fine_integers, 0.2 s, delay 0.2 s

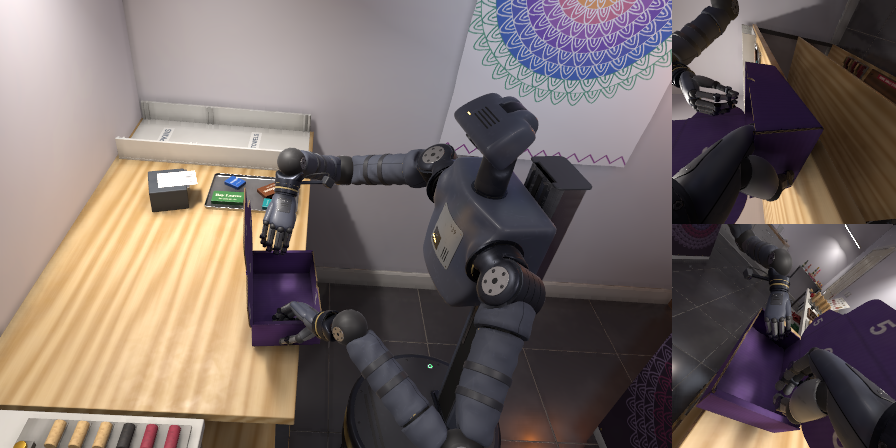R 499 -111 963, 14 9 -99, 17 98 11, 5, tips 16 38 124, 21 56 125, 4 58 125, -13 59 121, -28 60 109. L 507 108 879, 69 -1 -72, 1 100 0, 4, tips 15 -38 123, 20 -57 124, 4 -58 125, -12 -59 121, -28 -58 109. Base. Camera 587 858 1834, -18 -76 -62, -98 15 9
49936,-11060,96291,2761,29947,1564,454,1562,3754,12359,2088,5628,12468,424,5788,12493,-1268,5883,12137,-2776,6032,10885,50749,10775,87889,98,23811,-91,446,1487,-3801,12293,2023,-5712,12415,447,-5782,12488,-1236,-5855,12111,-2780,-5822,10910,0,0,0

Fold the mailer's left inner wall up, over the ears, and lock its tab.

50347,-12721,91324,354,29433,2232,0,1465,3654,12413,2087,5710,12545,426,5789,12570,-1268,5813,12113,-2784,6012,10869,51136,10789,86988,89,23629,-44,0,1764,-5338,11741,1993,-4939,12133,425,-5391,12318,-1213,-5753,12019,-2689,-5800,10914,0,0,-2
